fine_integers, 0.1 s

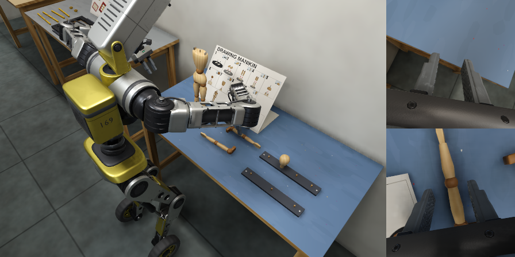R 497 -220 52, 0 -31 -95, -100 -3 1, 46. L 383 352 155, 16 -56 -82, -97 -26 -1, 31. Base. Camera -257 -738 979, 45 53 -72, 75 -66 -1
49711,-21979,5247,20788,-20192,3266,4589,38288,35181,15493,21336,-16396,6864,3130,0,0,0

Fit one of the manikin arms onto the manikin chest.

49665,-22641,3166,20799,-20195,3290,4589,38273,35154,15503,21335,-16398,6865,3130,-7,1,1
